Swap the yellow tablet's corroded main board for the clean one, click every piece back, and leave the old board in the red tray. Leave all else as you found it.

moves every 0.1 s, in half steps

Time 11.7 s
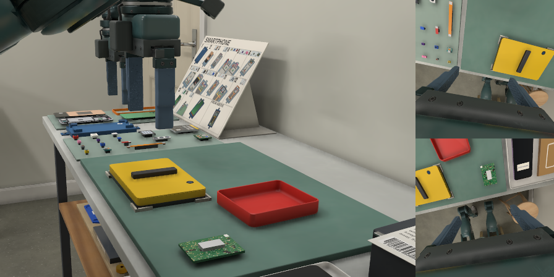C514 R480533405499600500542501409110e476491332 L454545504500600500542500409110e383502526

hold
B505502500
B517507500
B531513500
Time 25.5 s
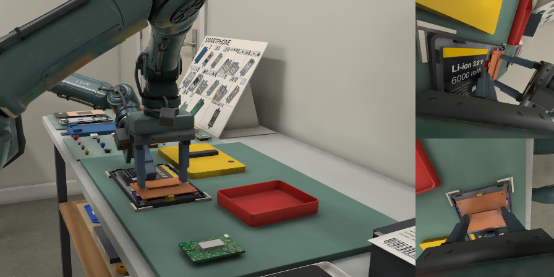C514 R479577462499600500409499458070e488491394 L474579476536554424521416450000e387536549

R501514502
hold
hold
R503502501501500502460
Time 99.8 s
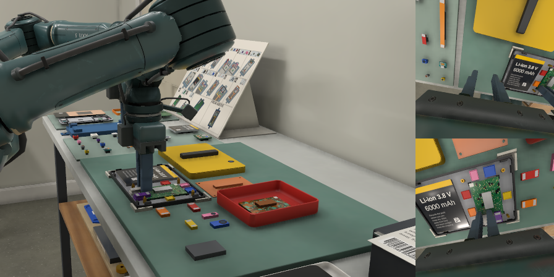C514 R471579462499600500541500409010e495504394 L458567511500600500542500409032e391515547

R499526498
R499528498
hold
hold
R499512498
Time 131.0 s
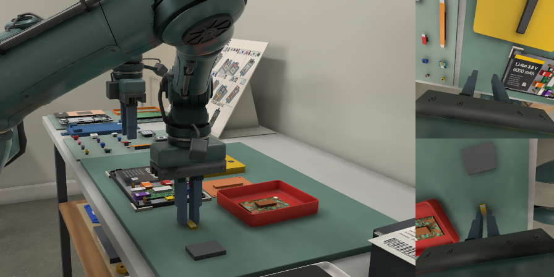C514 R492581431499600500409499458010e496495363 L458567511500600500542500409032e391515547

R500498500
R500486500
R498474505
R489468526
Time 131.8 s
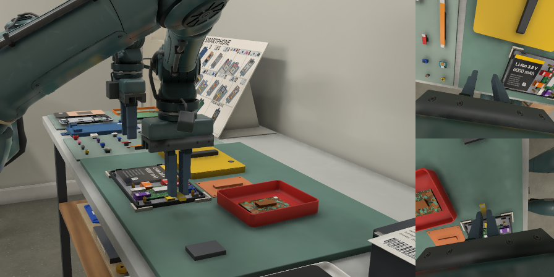C514 R486574445499600499409499458009e493491377 L458567511500600500542500409032e391515547

R469502574503502501500e489506571
R477508552
R487512528
R494512513
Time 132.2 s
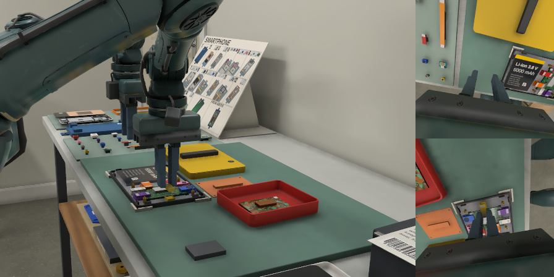C514 R481575457499600500409499459009e492493388 L458567511500600500542500409032e391515547

R500508504
hold
hold
hold
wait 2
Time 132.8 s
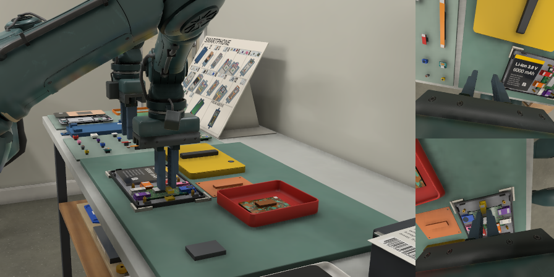C514 R481576458499600500409499459009e492493389 L458567511500600500542500409032e391515547

R499506498
R497512499500498500500
R498512501
R500512500
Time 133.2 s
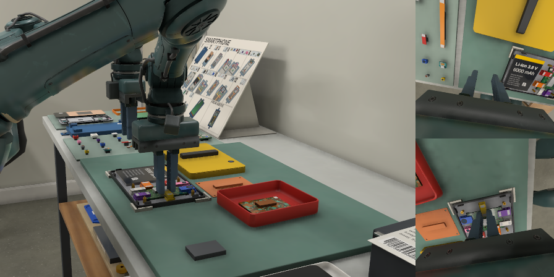C514 R481578458499600500409499458009e492494389 L458567511500600500542500409032e391515547

R502518499
R500526500
R500528500
hold
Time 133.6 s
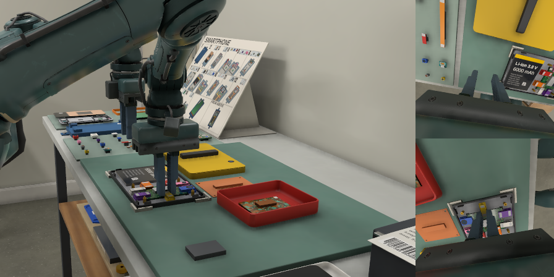C514 R481579458499600500409499458009e492495390 L457567511500600500542500409032e391515547

hold
hold
R500514500500500500500
R500502500
R500500500
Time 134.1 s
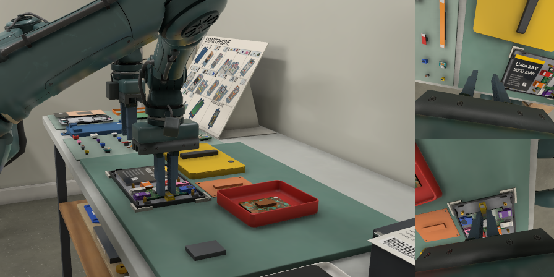C514 R481579458499600500409499458009e492495390 L457568511500600500542500409032e391515547

R500500500500500500510
hold
hold
hold
R500498500
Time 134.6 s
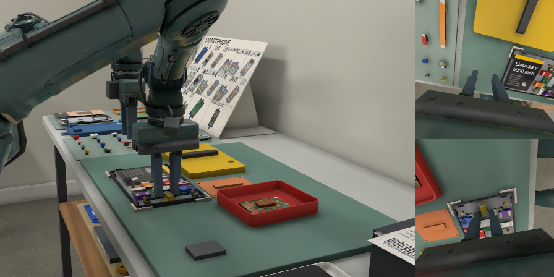C514 R481579458499600500409499458019e492495390 L458567512500600500542500409032e391515547

R500488500
R503476501500500500540
R519468510500500500540
R539466523500500500540
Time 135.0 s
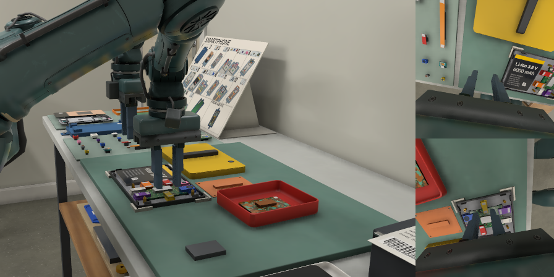C514 R483575458499600500409499458029e492493389 L458567511500600500542500409032e391515547

R559480535500500500540
R574494542
R582502545499500498500e499530541
R580504546
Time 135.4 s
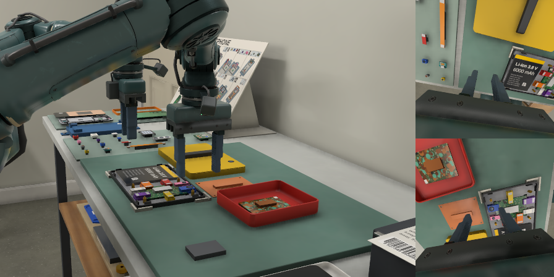C514 R495572466499600500409499458061e492499395 L458567511500600500542500409032e391515547

R570508541
R560516532
R538524520
R514526509
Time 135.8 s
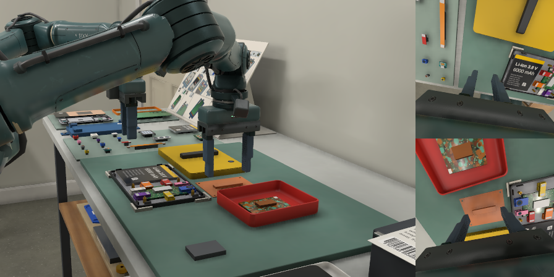C514 R510575474499600500409499458069e492506403 L458567511500600500542500409032e391515547

R503516503
hold
R500500500
hold
hold
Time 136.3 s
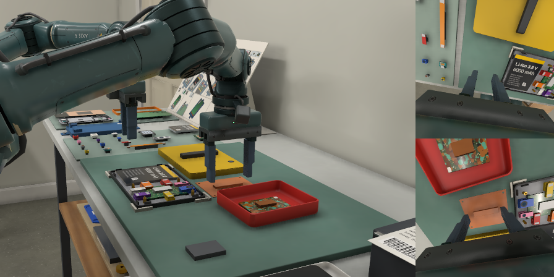C514 R510577474499600500409499458069e492508403 L458567511500600500542500409032e391515547

R497510499
R495522498501500502500
R496522500
R498512501
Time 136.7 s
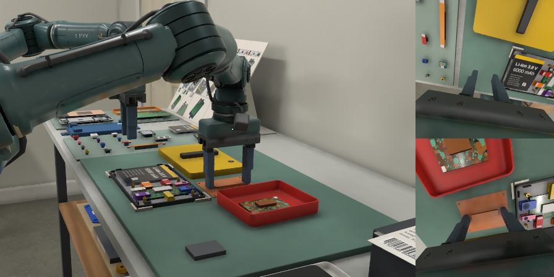C514 R510580474499600500409499458069e493509403 L458567511500600500542500409032e391515547

R498504501
R500502500
hold
R500500500500500500460
R500500500500500500460
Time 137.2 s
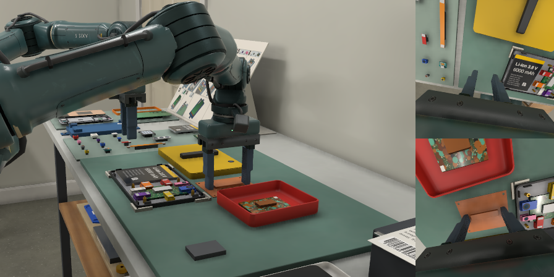C514 R510581474498600500409499458069e493509403 L458567511500600500542500409032e391515547

R500500500500500500460
R500500500500500500490
R500498500500500500490
R500484500500500500490
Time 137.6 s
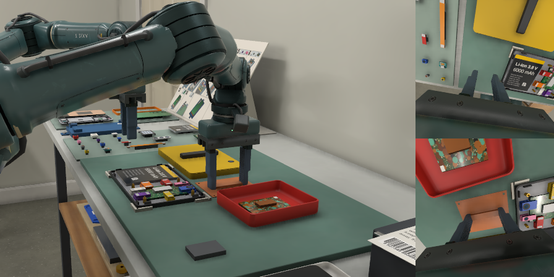C514 R510581474498600500409499458058e493509403 L458567511500600500542500409032e391515547

R495468498
R472458489
R446460478
R421474468e494448468
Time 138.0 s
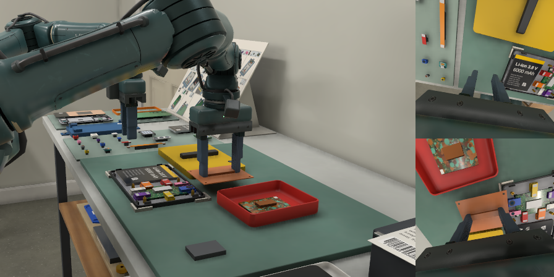C514 R504573472499600500409499458058e492503399 L458567511500600500542500409032e391515547

R404492464
R402500463
R412502466
R437508475
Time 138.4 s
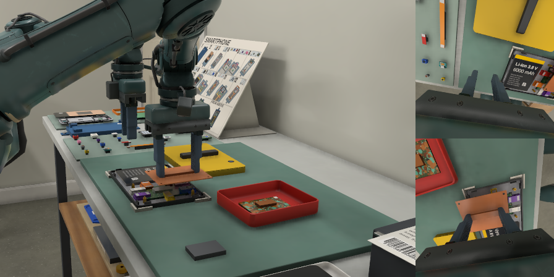C514 R484572464500600500409500458058e490494393 L458567511500600500542500409032e391515547

R464514486
R485514495
R496510500
hold
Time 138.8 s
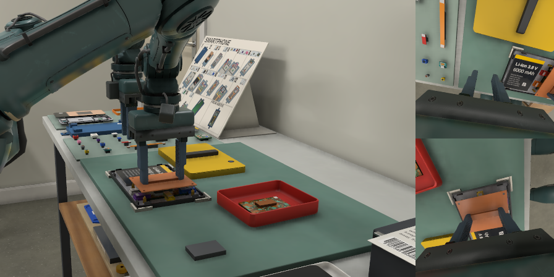C514 R479575462499600500409499458058e490494393 L458567511500600500542500409032e391515547

hold
R500500500
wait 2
R500506500
R500512500
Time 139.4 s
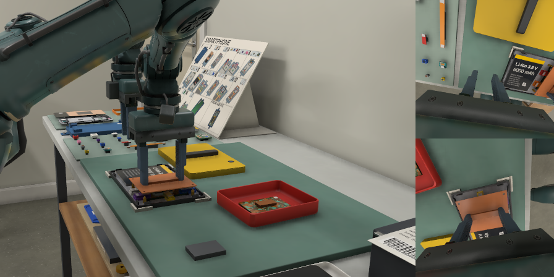C514 R479575462499600500409499458058e490494393 L458567511500600500542500409032e391515547

R500514500
R500512500
R499522498
R499532498e502510510
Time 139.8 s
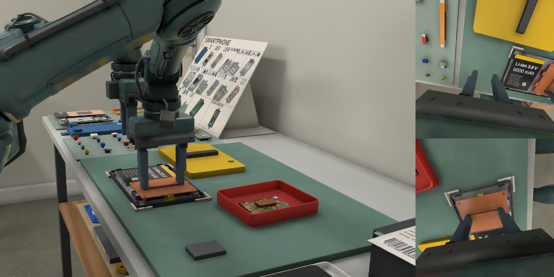C514 R479577462499600500409500458058e491495394 L457567511500600500542500409032e391515547

R499536498498500501500e501510513
hold
hold
hold
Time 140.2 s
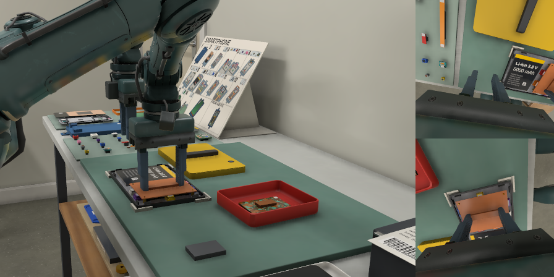C514 R479578462499600500409499458058e491495394 L457567511500600500542500409032e391515547

R500518500
R500504500
R500500500500500500500
R500500500500500500511
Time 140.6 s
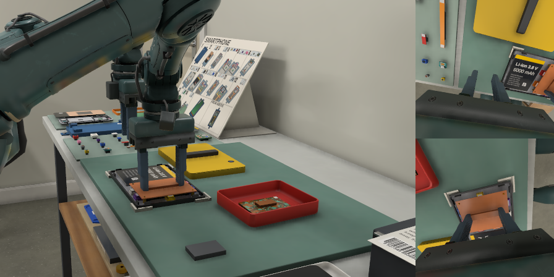C514 R479578462499600500409499458059e490494394 L458567512500600500542500409032e391515547

hold
hold
hold
R500498500 L503500501
R500486500 L515502501
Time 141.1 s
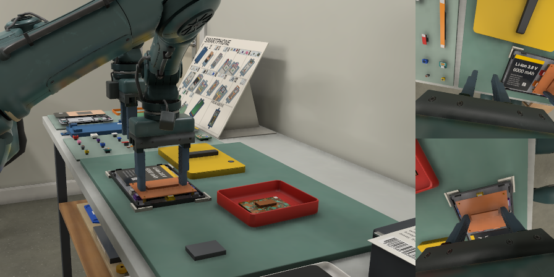C514 R479578462499600500409499458069e490494394 L458567512500600500542500409032e391515547

R501470497 L535504501
R508456477 L563506503
R516452453 L588508505
R524462429 L601508506
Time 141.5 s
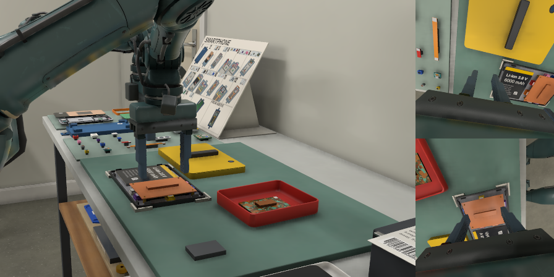C514 R480569457499600500409499458069e491490387 L470568512500600500542500409032e402515545

R530474411e508482409 L606508508502500499500
R531480404e505486402 L604508507
R529482405e500494401 L593512507
R527484410498502501500 L562520506
